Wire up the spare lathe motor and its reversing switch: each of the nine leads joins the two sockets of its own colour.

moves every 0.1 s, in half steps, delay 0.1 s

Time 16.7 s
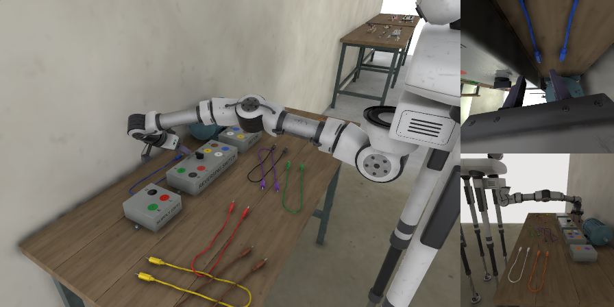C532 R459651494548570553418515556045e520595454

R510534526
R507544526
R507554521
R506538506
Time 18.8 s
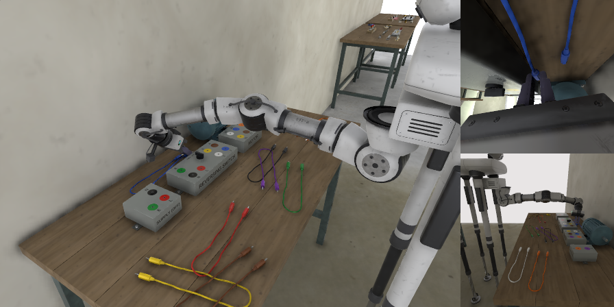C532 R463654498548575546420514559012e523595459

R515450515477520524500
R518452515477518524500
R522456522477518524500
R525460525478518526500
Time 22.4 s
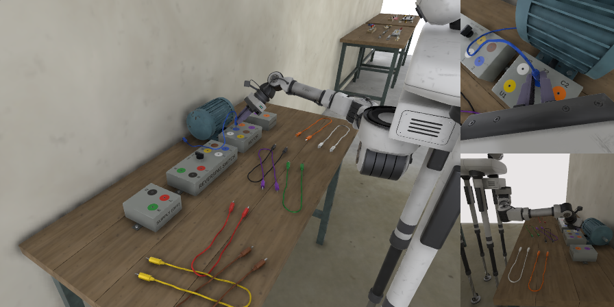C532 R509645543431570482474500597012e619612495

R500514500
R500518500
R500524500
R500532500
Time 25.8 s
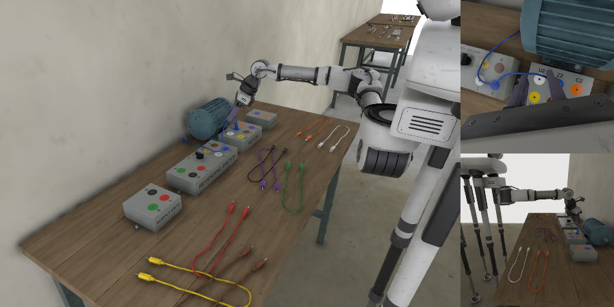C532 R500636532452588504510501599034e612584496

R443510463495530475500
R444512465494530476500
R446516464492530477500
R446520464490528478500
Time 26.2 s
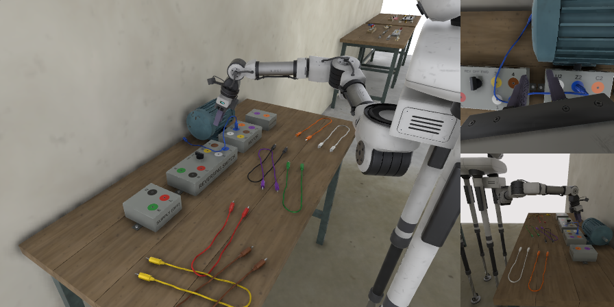C532 R488637525470595510532500595034e594576495

R447524466490528478500
R447528467488530479500
R453534469488530479500
R458540473487528480500
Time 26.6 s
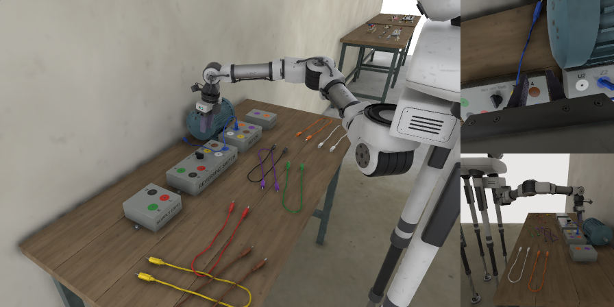C532 R477642518487599507551500586034e573576492

R468544479489524484500
R479544487491518489500
R489544492494510494500
R496546497
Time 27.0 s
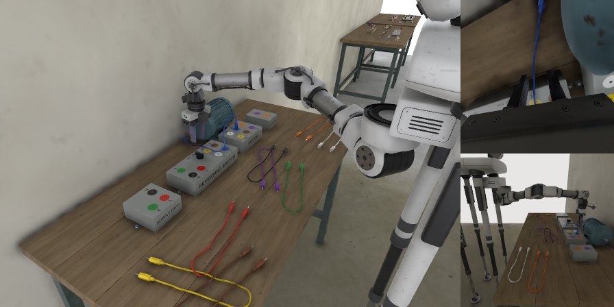C532 R470651513499600501565500576034e557583487

R500546500
R500538500
R500528500
R500520500
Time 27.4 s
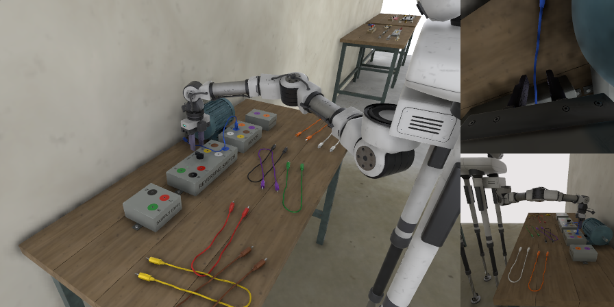C532 R470660513500600499567500575034e555588487

R501512502
R500506500
R500502500
R500502500500500500466
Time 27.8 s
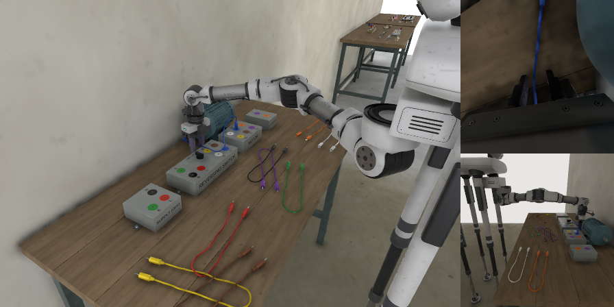C532 R470663513500600500566500575034e555590487

hold
hold
hold
hold
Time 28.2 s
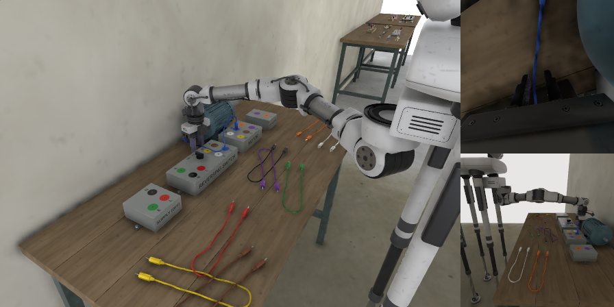C532 R470663513500600500566500575020e555590487

hold
R497500499500502500500
R489500488500504500500
R477500476500506500500
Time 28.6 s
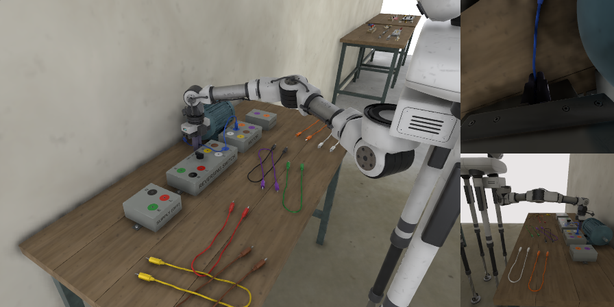C532 R470663513500600500567500574003e555590487

R465502462500514500500
R457504455500524500500
R453506448500528500500
R453506448500530500500
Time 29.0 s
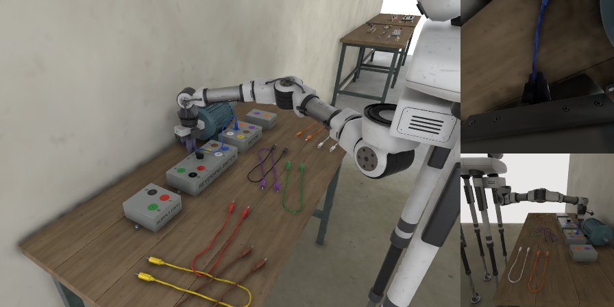C532 R463663506500600500574500567003e550590484

R453506448500530500500
R454506450500528500500
R461506460500524500500
R472506470500518500521
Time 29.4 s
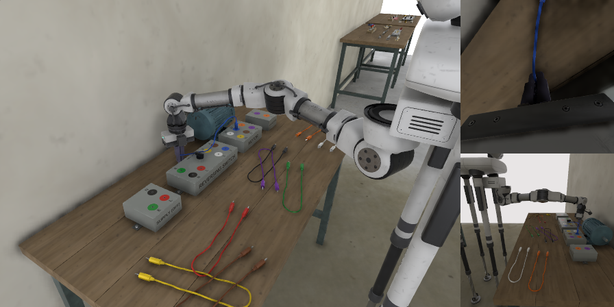C532 R453664495500600500587500550003e541591478

R484504484500510500500
hold
hold
hold
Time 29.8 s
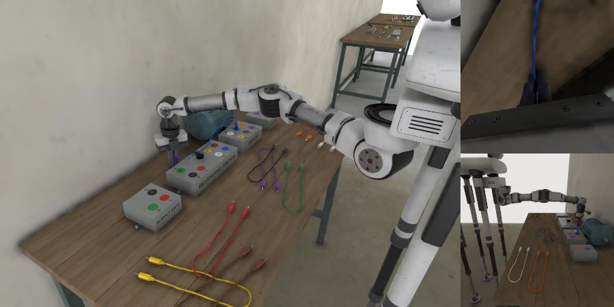C532 R449665491500600500591500542012e537592475

hold
R500498500
R500484500
R500466500
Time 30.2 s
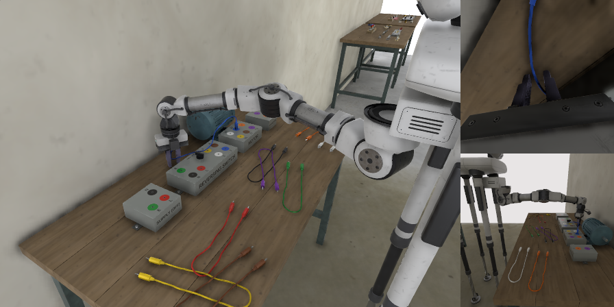C532 R449665491500600500590500543024e537592475

R500448500
R500438500
R500446500
R500460500
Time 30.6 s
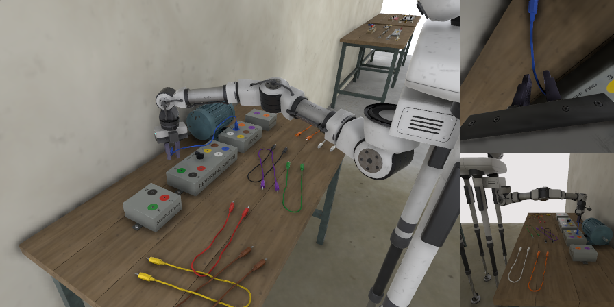C532 R449656491500600500590500543024e538588475

R500480500
hold
hold
hold
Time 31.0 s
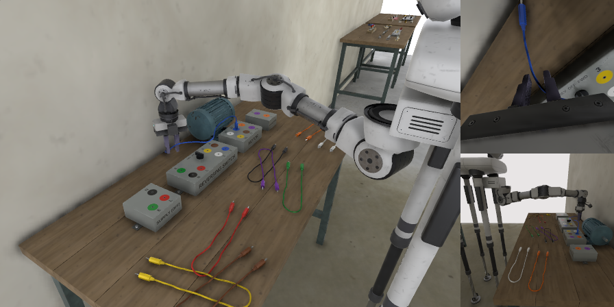C532 R449650491500600500591500543024e538585475

hold
R502500499500500500476
hold
hold
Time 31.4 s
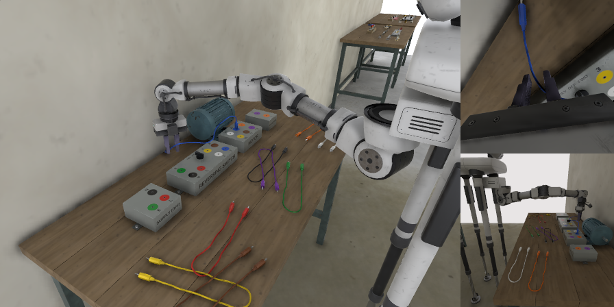C532 R449650491500600500590500543024e538585475

hold
hold
hold
R502500495
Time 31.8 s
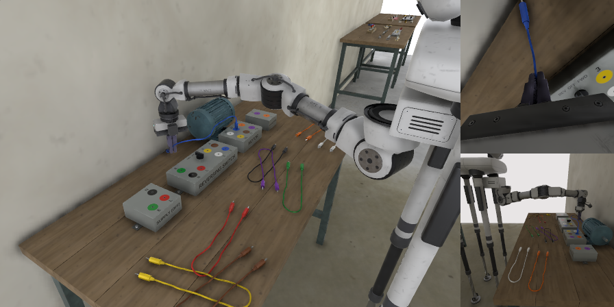C532 R449650491500600500590500543003e539585475

R507500484
R513498474
R519498469
R518500471
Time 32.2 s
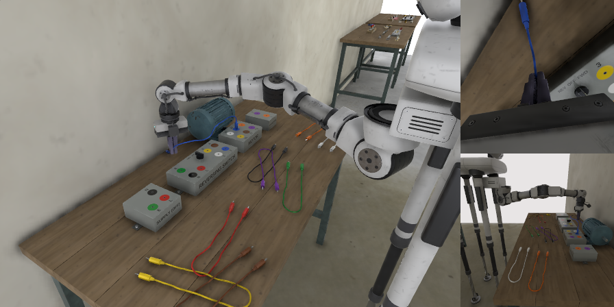C532 R451650488500600500591500543003e541584476

R513500479
R507500487500500500540
R502500495500500500540
R500500500500500500540
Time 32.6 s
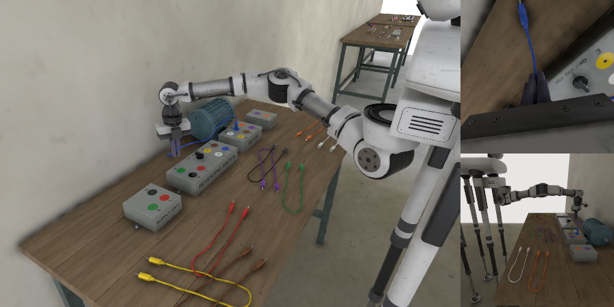C532 R454650484500600500590500543003e544581478

R500500500500500500540
R500500500500500500540
R500500500500500500537
hold
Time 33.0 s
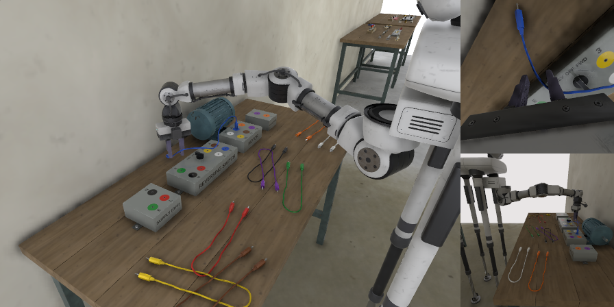C532 R454650483500600500590500543039e544581478

hold
hold
hold
hold
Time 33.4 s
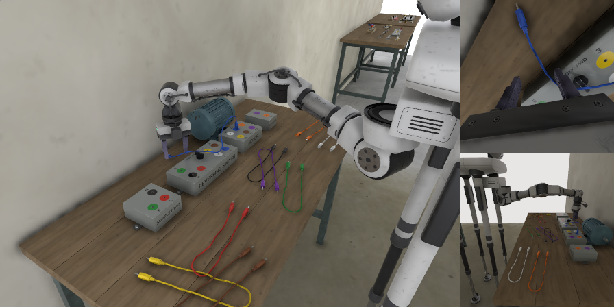C532 R454650483500600500590500543062e544581478

hold
hold
hold
hold
hold
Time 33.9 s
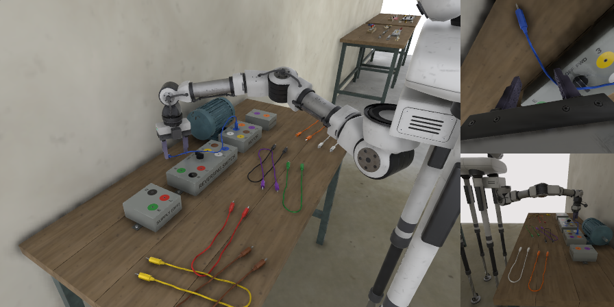C532 R454650483500600500590500543062e544581478

hold
hold
hold
hold
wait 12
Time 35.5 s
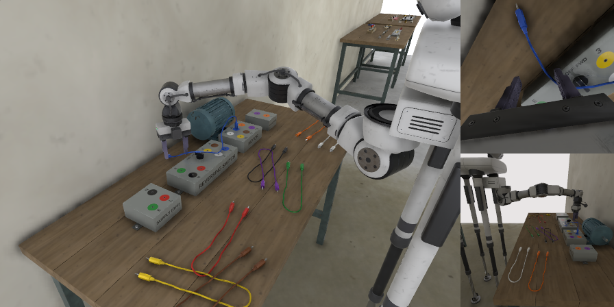C532 R454650483500600500590500543062e544581478

hold
hold
hold
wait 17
R495494507508496502468
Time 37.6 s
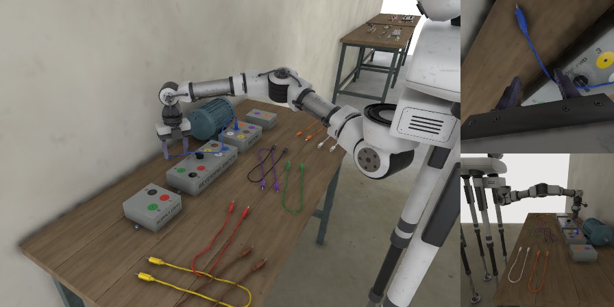C532 R454650483500600500590500543062e544581478

R488490520517492506500
R481492531526488513500
R478496538529488516500
R475504541530486517500
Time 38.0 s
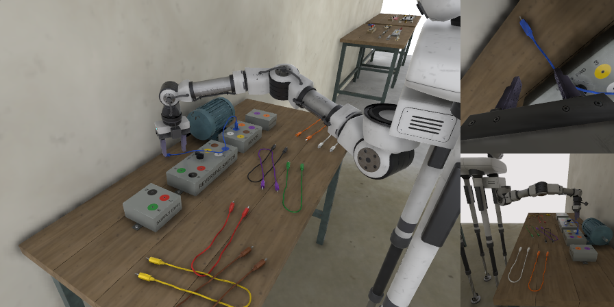C532 R451649488493599513588500548058e545579478

R474508544531486519500
R476514543531486519500
R478520538530486520500
R481528531528486521500
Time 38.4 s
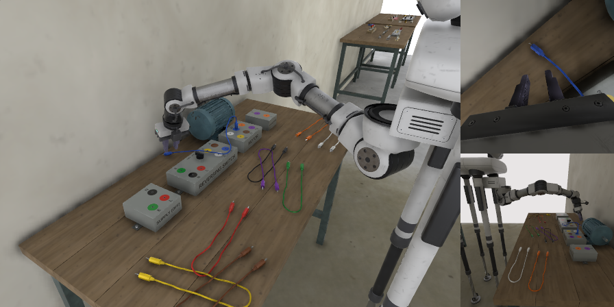C532 R446651497478592532582499557030e547576479

R485530527525488520500
R491530517519492514500
R495528507511496508500
R497518502
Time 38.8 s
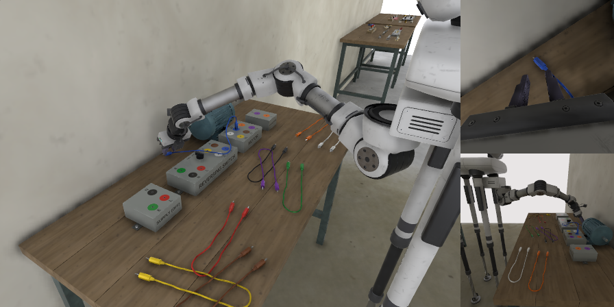C532 R443657501465583544578499563030e549577480

hold
hold
hold
hold
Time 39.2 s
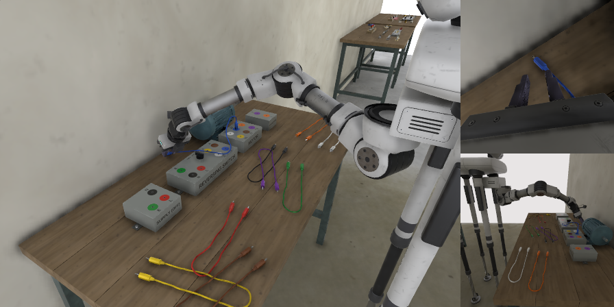C532 R443659501464582545578499563030e548578480

hold
R503500501
hold
hold
hold
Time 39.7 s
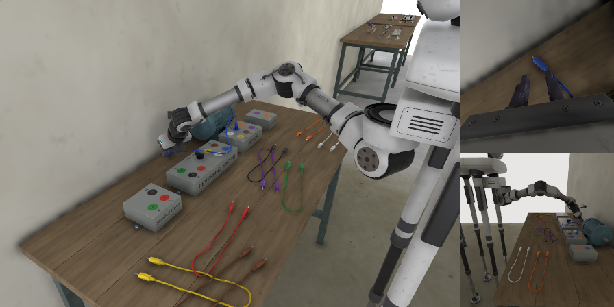C532 R443659502464582545578499563030e549578481

R498492501500488500500
R498484501500478500500
R500476504498472501500
R498474505497468499500
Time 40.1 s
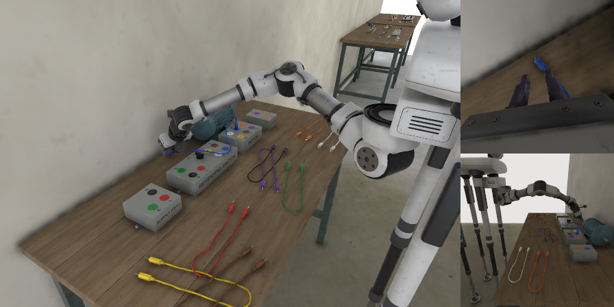C532 R443657502461582542573499569030e551577482

R497478511499466498500
R494484517499466498500
R494498522497466499500
R493510520497466499500
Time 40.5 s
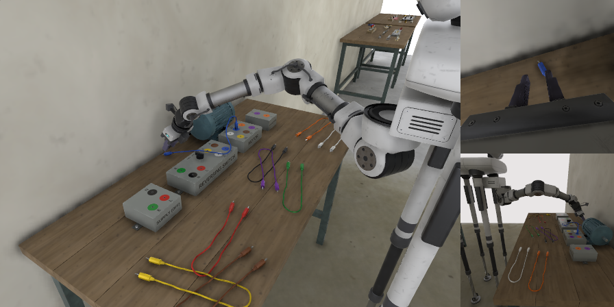C532 R443653504454583531555499584030e557577485

R495516516499470498500
R495518512499474498500
R498518508500482500500
R499518507
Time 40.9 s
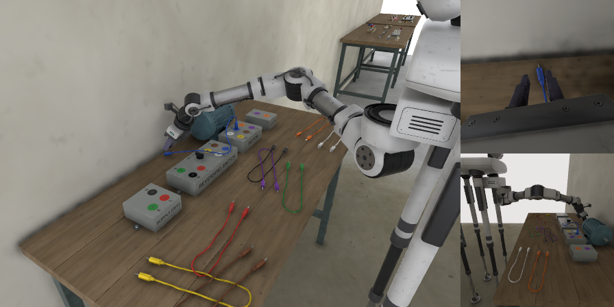C532 R441655507449584519535500594030e559584488

R499512503
hold
hold
hold
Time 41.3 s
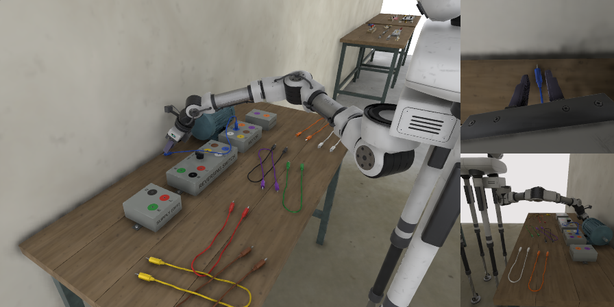C532 R441658508448584517532500595030e559587489

R495508503500500500491
R489518504
R489524504
R494522501
R498514501
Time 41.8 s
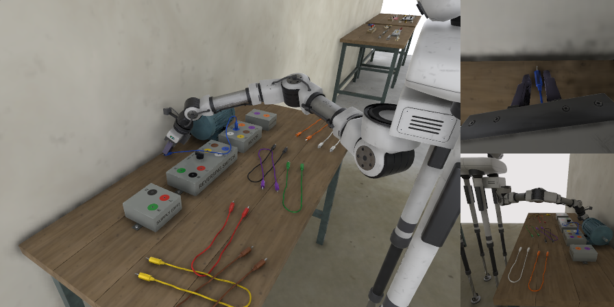C532 R439661509448584517532500595021e557589488

R500510500
hold
hold
R500500500500500500479
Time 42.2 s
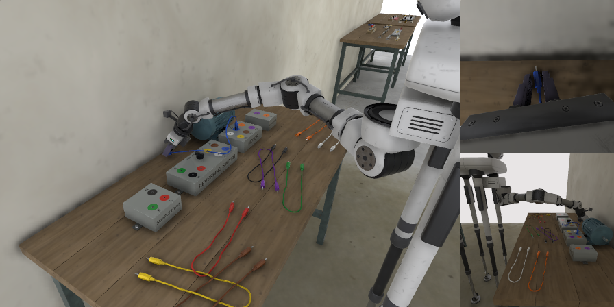C532 R439663509448584517532500595021e557591488

hold
hold
hold
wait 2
R500496500
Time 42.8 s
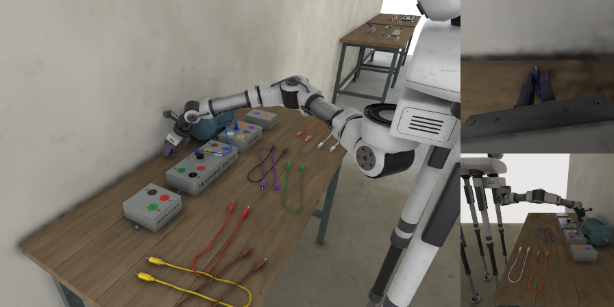C532 R439663509448584517532500595012e557591488

R502480499
R502464499500502500500
R502458499499510494500
R502460499496518489500
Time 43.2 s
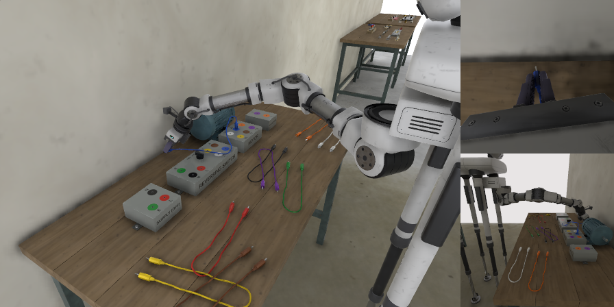C532 R440659509449584518533500594012e557588488

R503460498494526485500
R507458501491532484500
R511456499490534483500
R511456499490534483500
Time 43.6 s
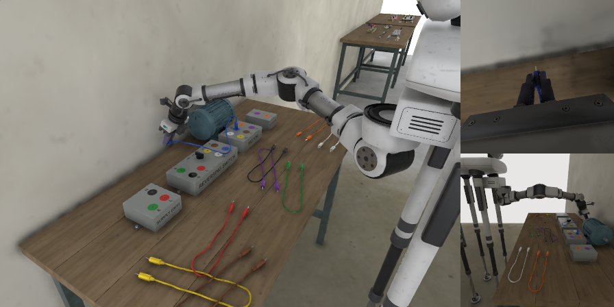C532 R441650509462590522551500586012e552582484

R512458498489532484500
R517458497487532484500
R519460496485534485500
R520462495485534485500
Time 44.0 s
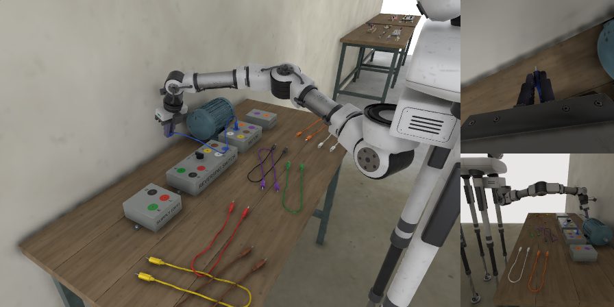C532 R444641508478595521570500571012e546578479

R523464496485532485500
R528464496484532488500
R532466496482534489500
R534470495482534489500
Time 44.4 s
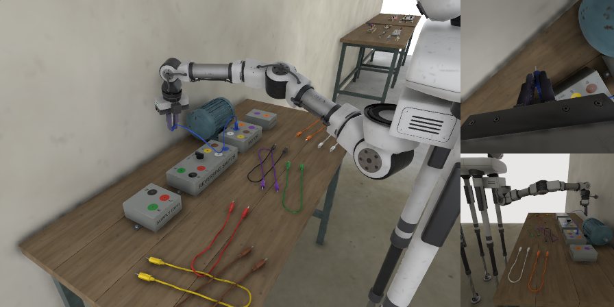C532 R449633507491599514585500552012e542576475

R537476496482532489500
R538478495482532492500
R541482495481534495500
R543484494481534495500
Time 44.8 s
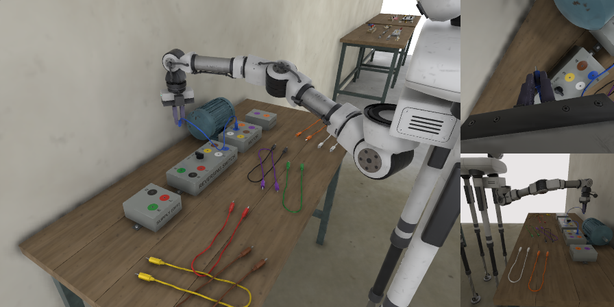C532 R456628506499600503595500530012e542575474

R543488494481532495500
R543490494480532497500
R544494493480534497500
R545496495479534500500
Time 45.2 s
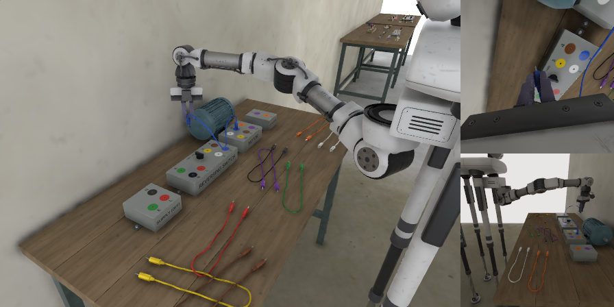C532 R465626505500599489600500506012e548574479

R544498493479532500500
R545500495480532502500
R544502493480532502500
R544504496480534505500
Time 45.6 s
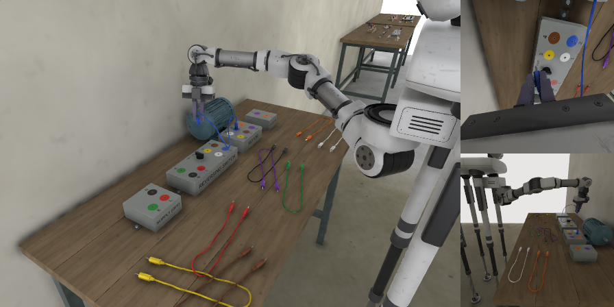C532 R475625504495597476598500482012e560572485

R543506494481534506500
R543506494481532506500
R543508494482532508500
R543512494482532508500
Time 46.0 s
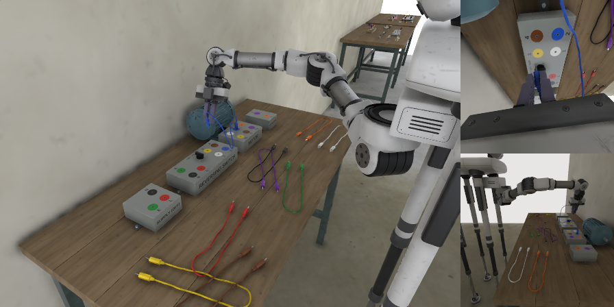C532 R484627503484592465591500459012e576572491

R543516494483534510500
R539518496484534511500
R535522497485532511500
R530528497485528511500
